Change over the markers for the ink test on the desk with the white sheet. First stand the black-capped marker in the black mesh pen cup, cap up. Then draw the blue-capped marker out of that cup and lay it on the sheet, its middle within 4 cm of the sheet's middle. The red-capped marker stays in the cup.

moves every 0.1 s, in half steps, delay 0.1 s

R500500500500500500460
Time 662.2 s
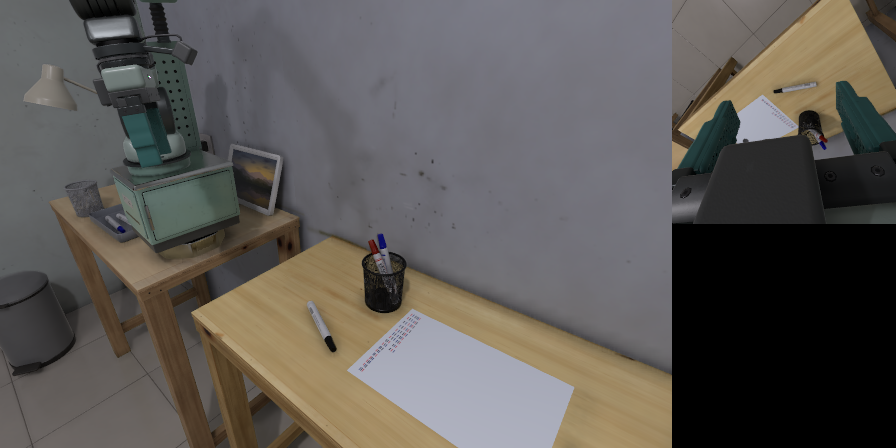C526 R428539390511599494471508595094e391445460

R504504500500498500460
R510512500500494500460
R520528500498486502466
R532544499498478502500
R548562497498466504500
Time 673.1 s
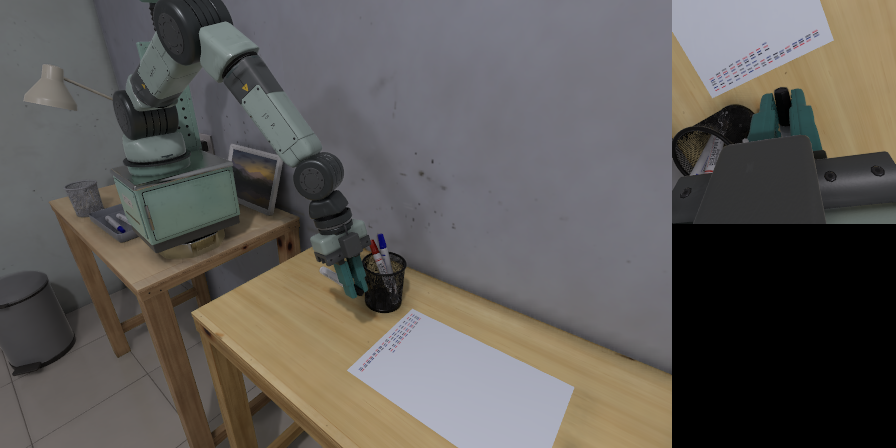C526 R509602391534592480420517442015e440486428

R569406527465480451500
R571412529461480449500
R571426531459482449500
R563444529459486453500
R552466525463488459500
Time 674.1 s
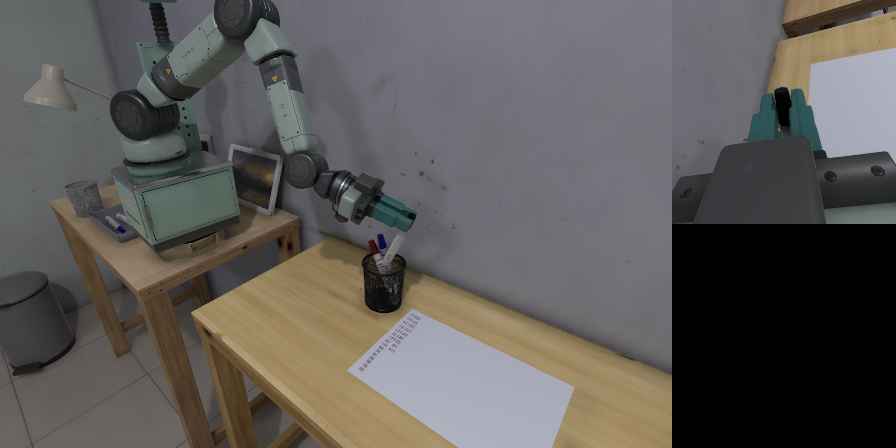C526 R534577402585533459452520415015e457487457

hold
R500510504
R498522506
R494544512
R488560516502500502500
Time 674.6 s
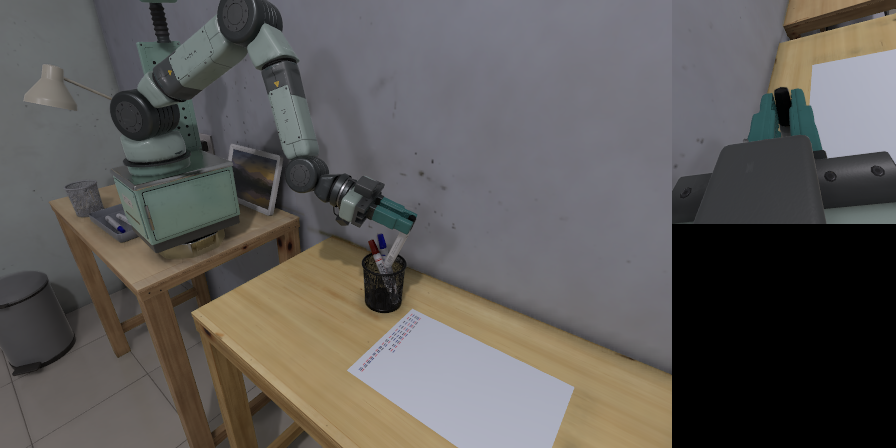C526 R533580403586532459452520415015e459491457

R486572520
R484576520502500502500
R484572520
R486558518
R488546514
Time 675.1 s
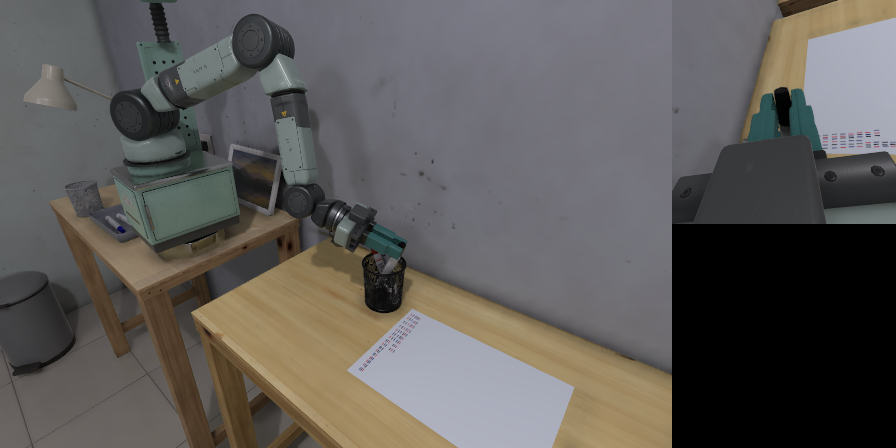C526 R530598408585533460451521415015e465503457

R490536510
R494526508e510524508
R498516506
R498508502
hold
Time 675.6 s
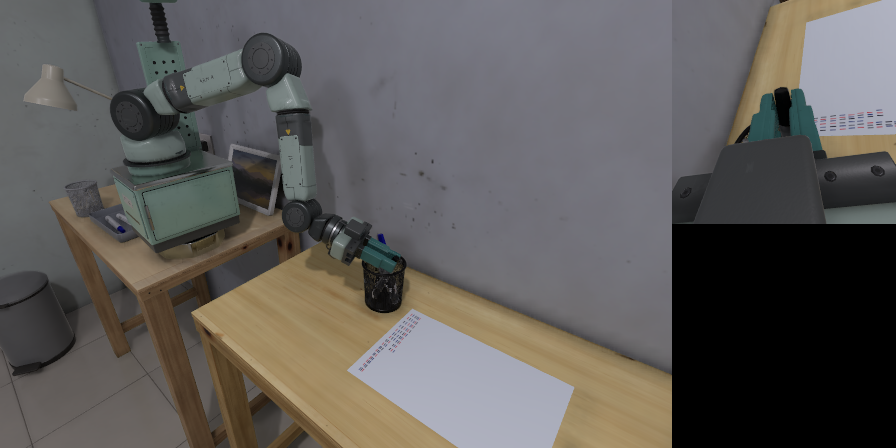C526 R528606410585534460452521415015e467509458

hold
hold
R500500500500500500514
hold
hold
hold
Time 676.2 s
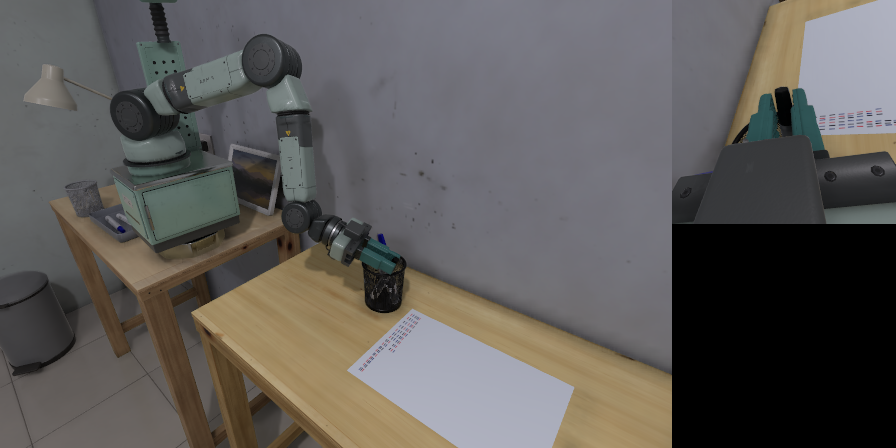C526 R528606410585534460452521415029e467509458

hold
hold
R496496502
R488490504
R482486508500500502500
R478482512502500504500
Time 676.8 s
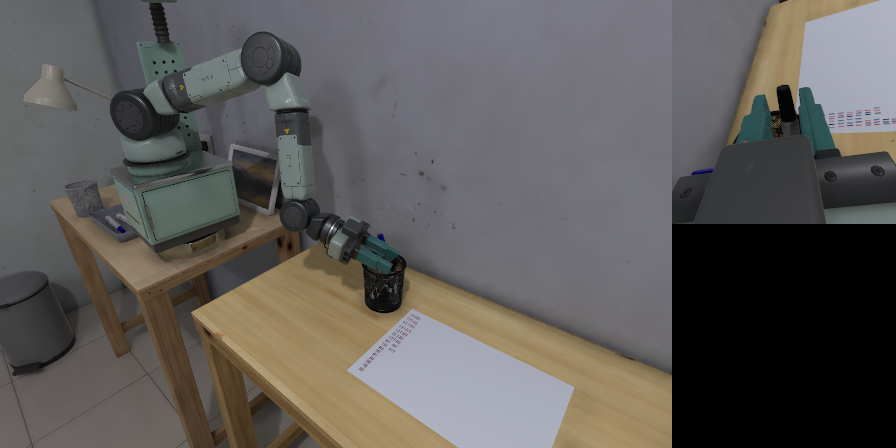C526 R526604411585534460451520415029e466507458

R480480514508500510500
R488482516518500518500
R496486518531500529500
R500488522543500541500
R502486524547500549500
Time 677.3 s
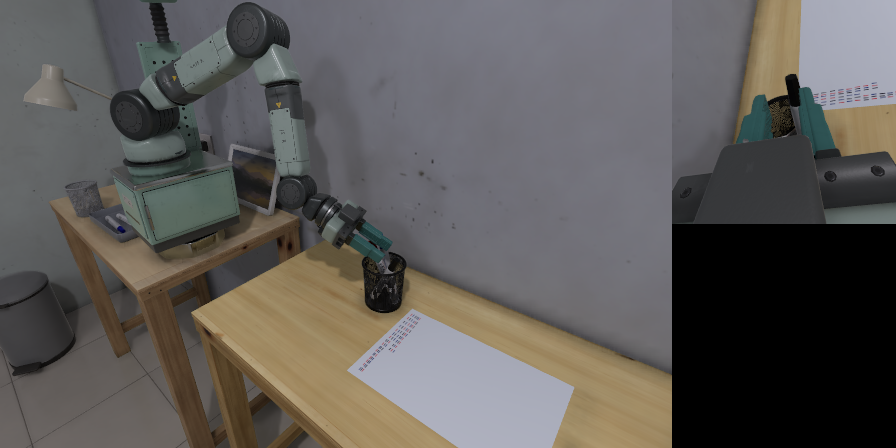C526 R523601415578553467448526419029e461495458

R500486524547502553500
R500486522545504555500
R500486520543506553500
R502484520543506553500
R502486524545506555500
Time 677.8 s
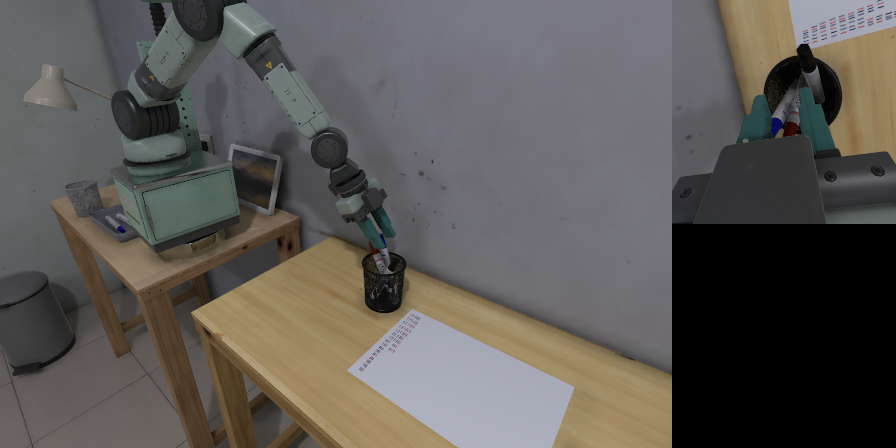C526 R524597422538592497430527434029e443486432

R503490528545506557500
R501496528543506555500
R500500524539506551500
R498502518531506543500
R498504516521504534500
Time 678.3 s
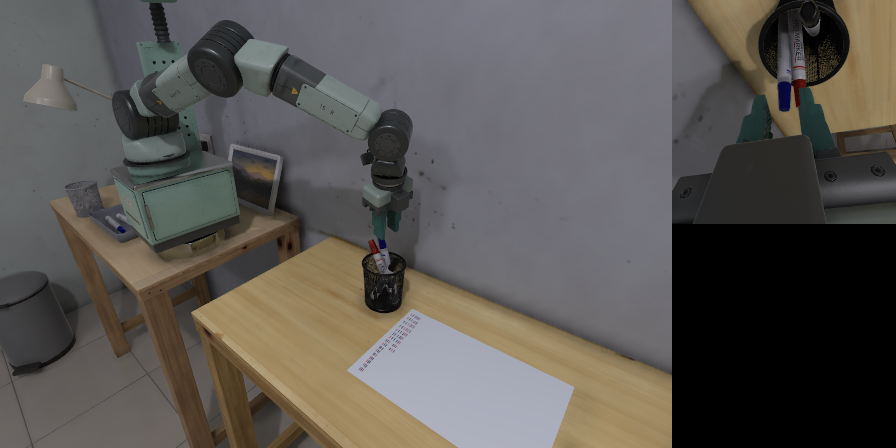C526 R524595427495595530417513446029e453510428

R498506510514502522500
R498504506508500512500
R498502502
R500500502500500502500
hold
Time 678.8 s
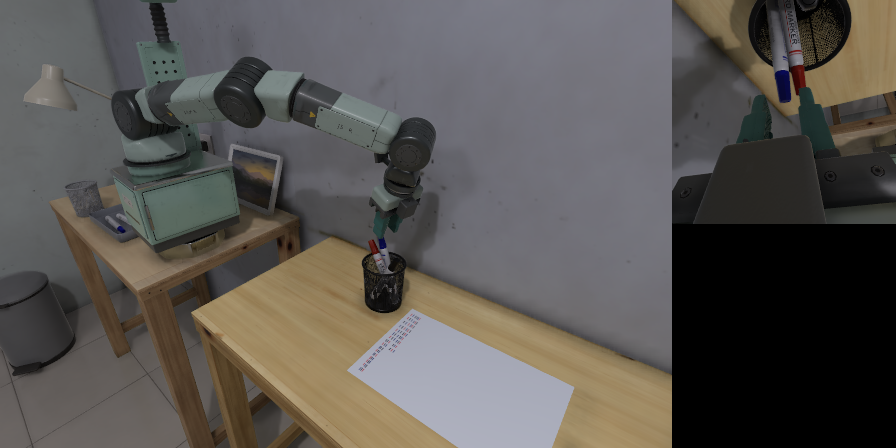C526 R524596429485592537415507448029e458520432

hold
R498510504500496502500
R496520508498494502500
R496530512498494502500
R496530512498494502500
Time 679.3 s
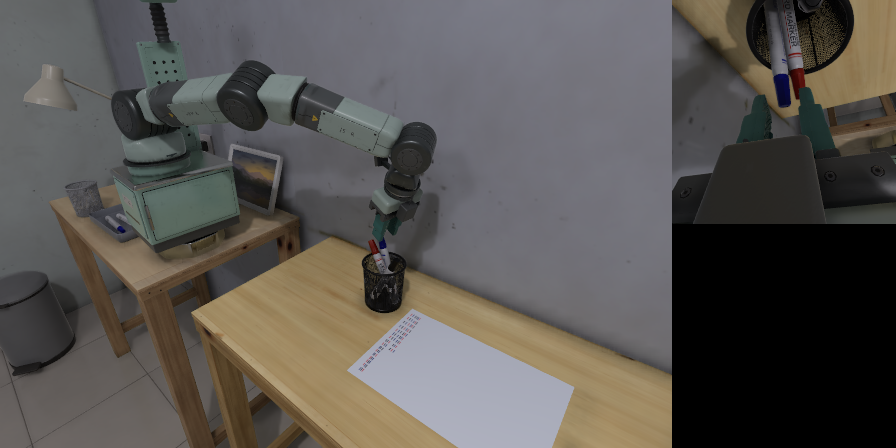C526 R523599430483592535417506445029e459522433

R496526510
R496518508500498500500
hold
hold
hold
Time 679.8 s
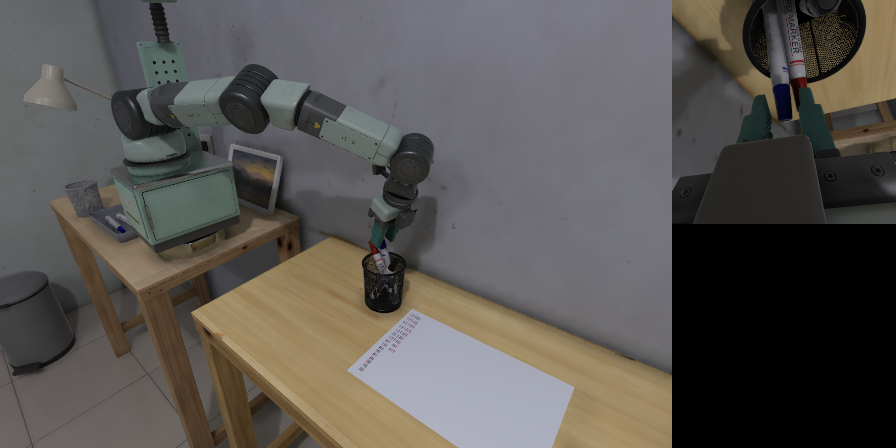C526 R523603432482592535418505443029e459523433

R500500500500500500471
hold
hold
hold
hold
hold
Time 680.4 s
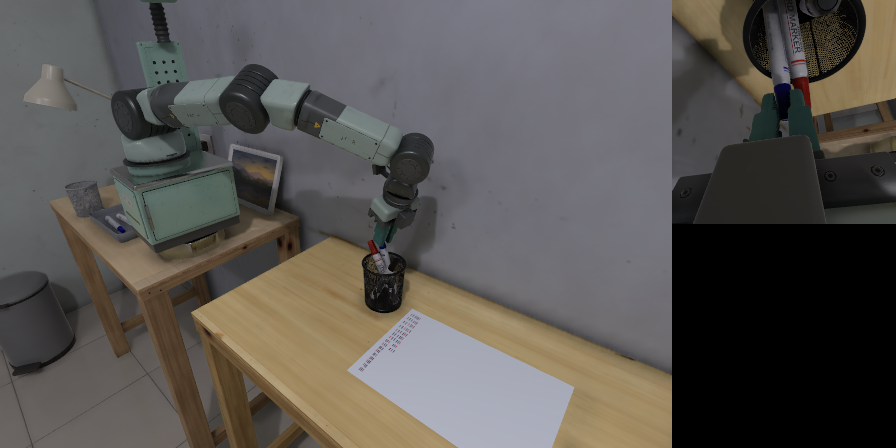C526 R523603432482592535418505443013e459523433

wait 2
R500490498
R500474496
R500450492
R500430490
R500414486
R500406486
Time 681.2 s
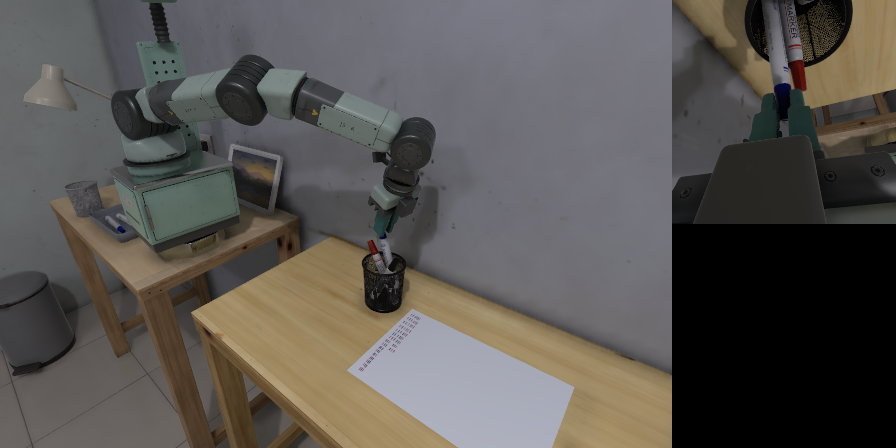C526 R523594430482592535418505443013e458518433

R500416486
R500436484500500498500
R504462474496498492500
R507486460488496484500
R513512444477492472500
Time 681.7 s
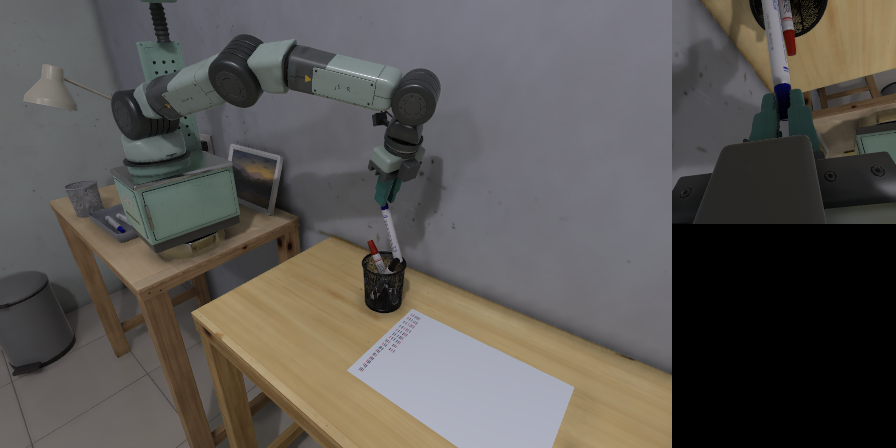C526 R523576426484593534418507443013e456510433

R519530432471488463500
R520548420465484455500e451450465
R522558416461484455500e453462465
R522568414461486455500
R522574416461486459500
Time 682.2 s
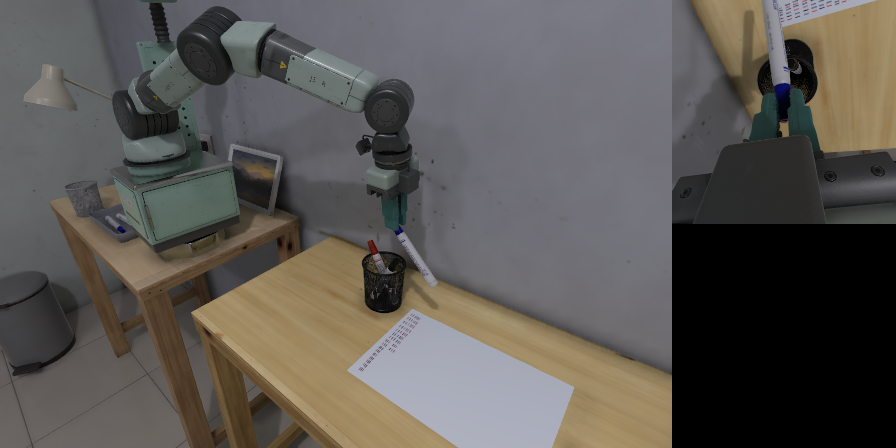C526 R528586406517599505430515430013e445498424

R520580418461488463500
R521586422461488463500
R519588428461488465500
R515590436461490467500
R513590444463490471500
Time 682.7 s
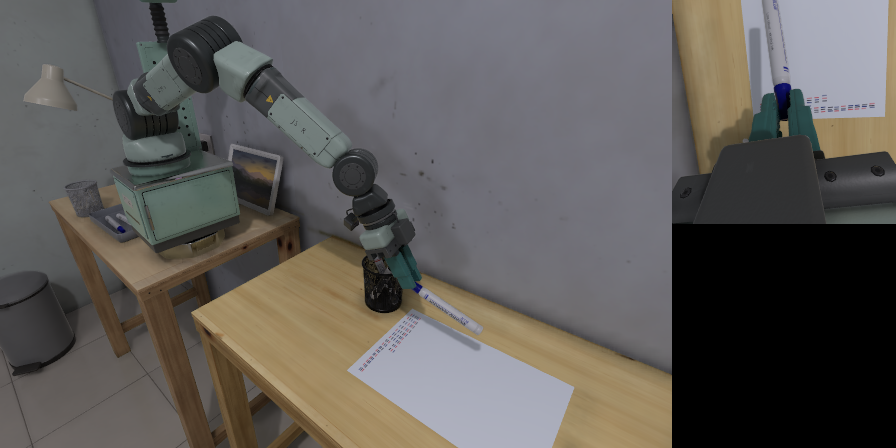C526 R533607385548585477443510418013e448507424

R511586450468492475500
R511576460474494480500
R509558472482496484500
R506542482488498490500
R502528490
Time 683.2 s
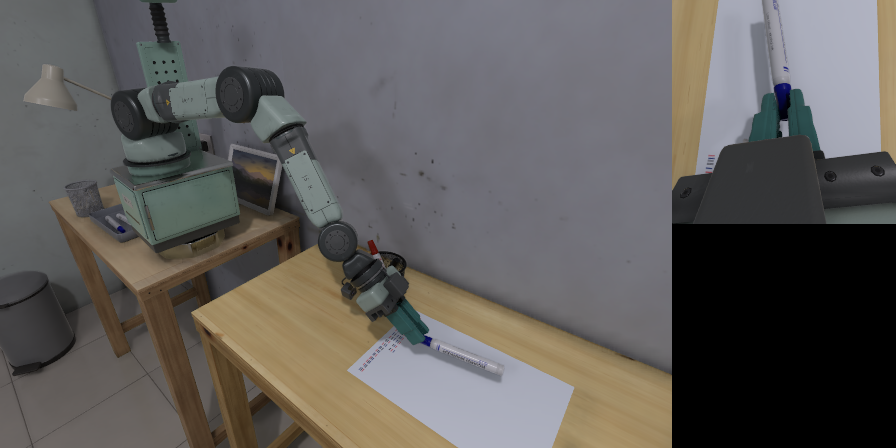C526 R535626375564568463449501414013e460525433

R502514496498500498500
hold
R500502500
hold
hold
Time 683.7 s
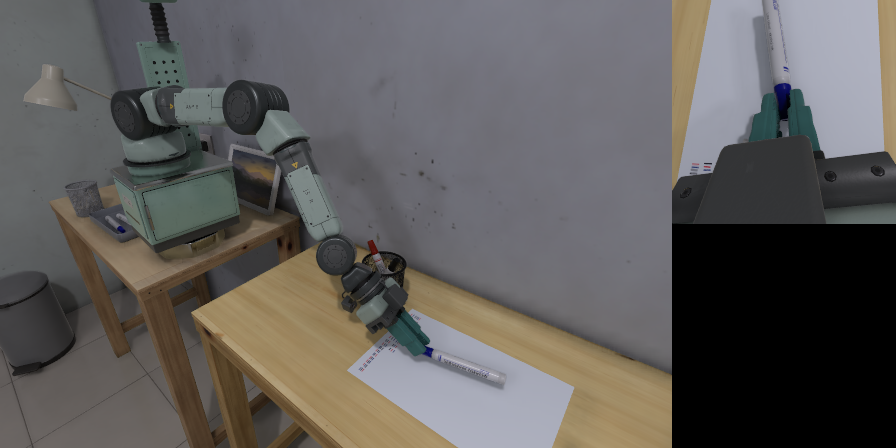C526 R536628374565566462449500414013e460528434

hold
R500510500
R500520500500502500500
R498528498
R500526498
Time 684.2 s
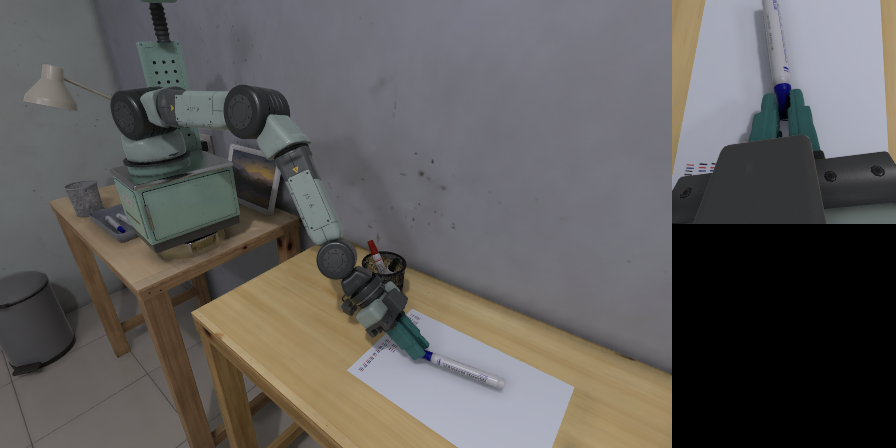C526 R536631374564566462449500414013e460530434

R500524500
R502514500
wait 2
R500500500
hold
R500500500500500500531
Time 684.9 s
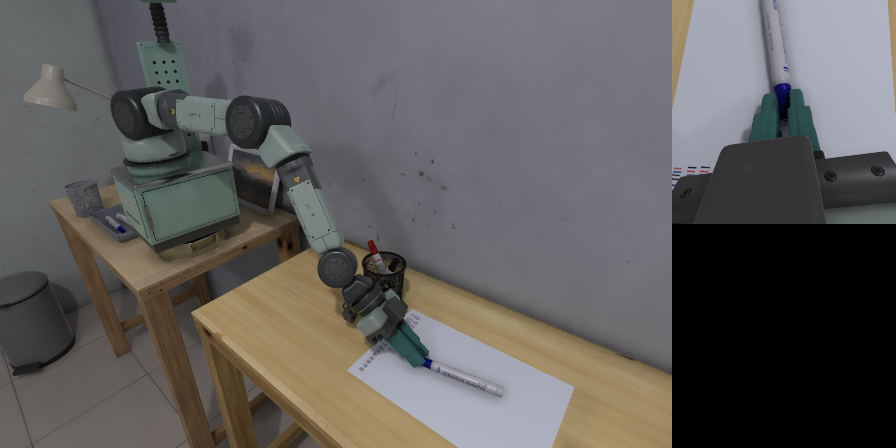C526 R536635373564566462449500414013e460534434

hold
hold
hold
hold
hold
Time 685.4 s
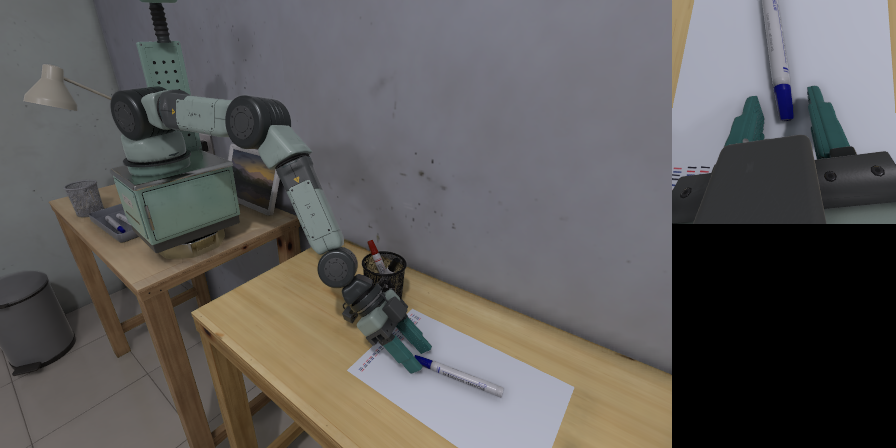C526 R536635373564566462449500414044e460534434

R500498500
R500488500
R500472500
R500444500
R500422500
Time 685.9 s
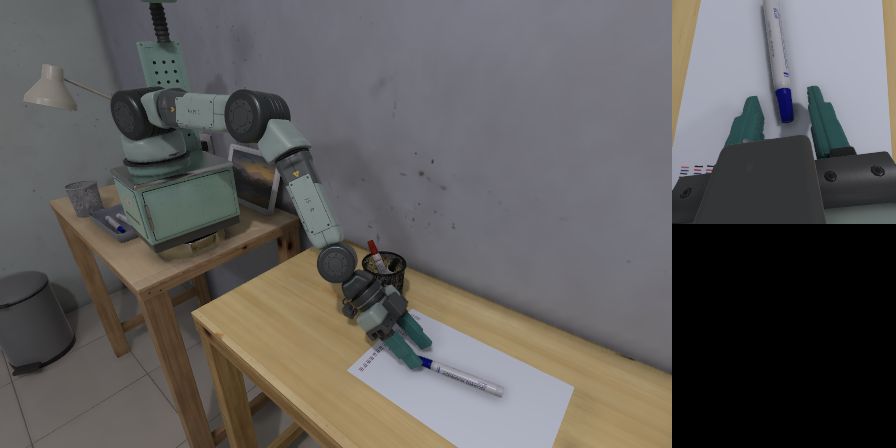C526 R536632373564566462449500414044e460532434

R500412500
R500422500
R500444500
R500464500
R500484500
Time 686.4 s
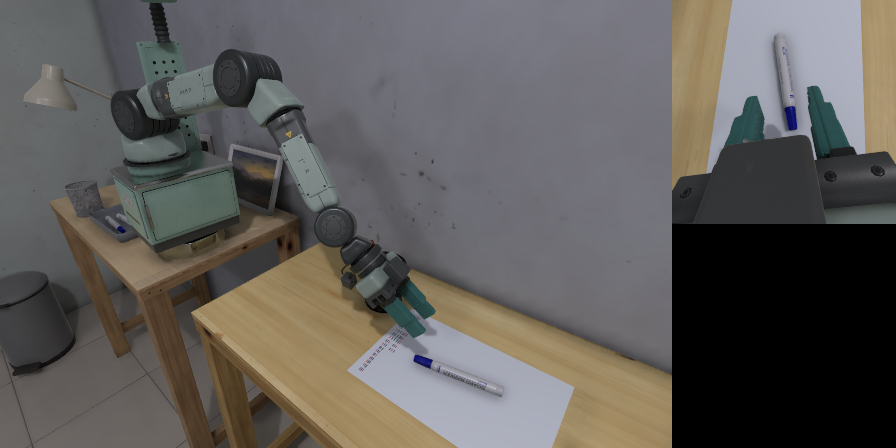C526 R536612374564566462448500414044e458513434

R500496500
hold
hold
hold
hold
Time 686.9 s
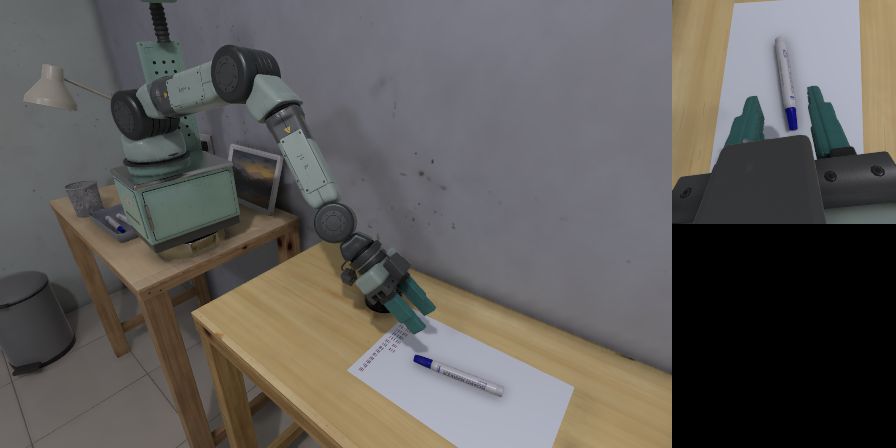C526 R536612373564566462448500414044e458513434

hold
hold
hold
hold
hold
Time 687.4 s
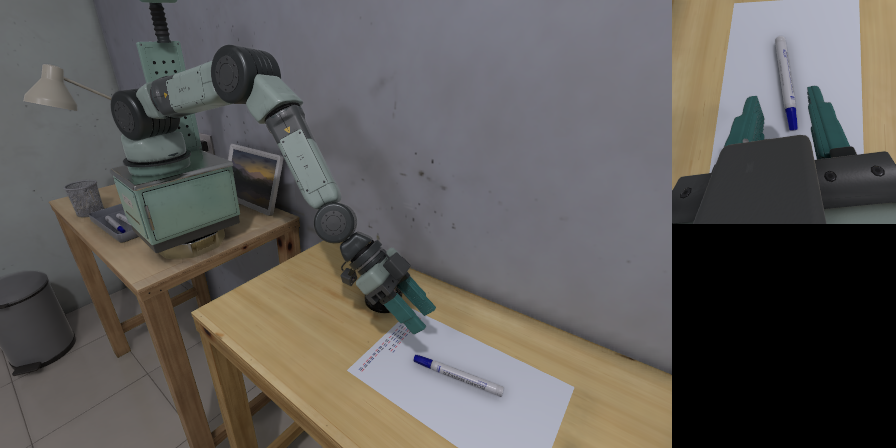C526 R536612373564566462449500414044e458513434

done
